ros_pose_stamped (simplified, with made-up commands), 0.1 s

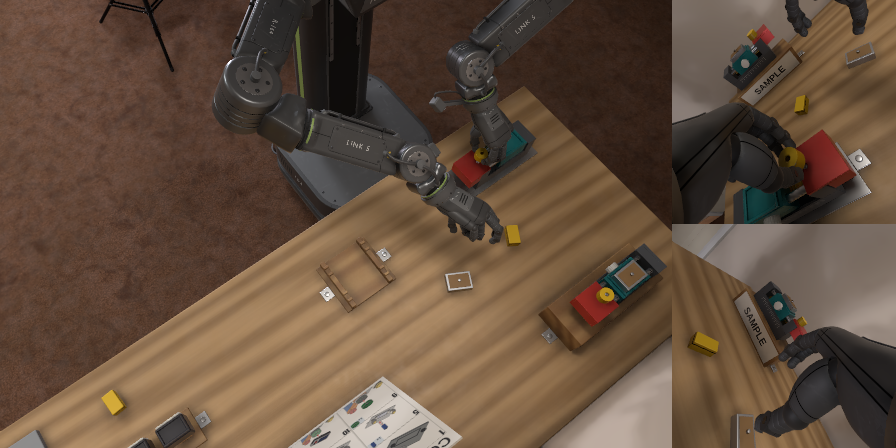R 607 -204 925, 36 0 -93, 80 51 32, 62, tips 12 2 105, 20 76 105, 5 76 105, -9 34 55, -18 32 50. L 486 -70 909, 0 1 -100, -100 -7 0, 18, tips 13 -25 105, 20 -55 105, 5 -55 105, -8 -36 47, -18 -35 43. Base. Camera 789 -659 1955, -31 23 -92, 59 80 0
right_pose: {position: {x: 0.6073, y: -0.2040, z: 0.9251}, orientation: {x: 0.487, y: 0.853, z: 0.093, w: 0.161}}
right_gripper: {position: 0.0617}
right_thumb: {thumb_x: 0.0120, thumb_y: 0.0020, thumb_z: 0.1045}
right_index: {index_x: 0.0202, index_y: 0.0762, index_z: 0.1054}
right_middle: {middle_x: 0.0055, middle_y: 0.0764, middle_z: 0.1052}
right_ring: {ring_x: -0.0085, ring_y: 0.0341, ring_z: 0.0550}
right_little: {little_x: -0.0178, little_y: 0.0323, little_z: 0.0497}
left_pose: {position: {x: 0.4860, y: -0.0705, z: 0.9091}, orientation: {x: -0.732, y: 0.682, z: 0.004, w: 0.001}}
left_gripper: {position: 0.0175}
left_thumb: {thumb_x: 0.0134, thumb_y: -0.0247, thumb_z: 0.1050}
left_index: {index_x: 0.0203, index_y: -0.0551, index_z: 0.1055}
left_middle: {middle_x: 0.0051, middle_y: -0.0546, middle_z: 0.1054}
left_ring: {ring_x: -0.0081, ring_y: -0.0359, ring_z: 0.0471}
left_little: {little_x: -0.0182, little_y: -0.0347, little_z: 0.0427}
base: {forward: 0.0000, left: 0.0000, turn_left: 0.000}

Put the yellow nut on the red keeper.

right_pose: {position: {x: 0.6073, y: -0.2039, z: 0.9251}, orientation: {x: 0.487, y: 0.853, z: 0.093, w: 0.161}}
right_gripper: {position: 0.0621}
right_index: {index_x: 0.0202, index_y: 0.0760, index_z: 0.1055}
right_middle: {middle_x: 0.0055, middle_y: 0.0763, middle_z: 0.1052}
right_ring: {ring_x: -0.0086, ring_y: 0.0341, ring_z: 0.0551}
right_little: {little_x: -0.0174, little_y: 0.0324, little_z: 0.0497}
left_pose: {position: {x: 0.4862, y: -0.0698, z: 0.9058}, orientation: {x: -0.734, y: 0.679, z: -0.005, w: -0.006}}
left_gripper: {position: 0.0024}
left_thumb: {thumb_x: 0.0151, thumb_y: -0.0387, thumb_z: 0.1010}
left_index: {index_x: 0.0190, index_y: -0.0469, index_z: 0.1033}
left_middle: {middle_x: 0.0051, middle_y: -0.0495, middle_z: 0.1033}
left_ring: {ring_x: -0.0083, ring_y: -0.0352, ring_z: 0.0477}
left_little: {little_x: -0.0179, little_y: -0.0347, little_z: 0.0426}
base: {forward: 0.0000, left: -0.0001, turn_left: 0.000}
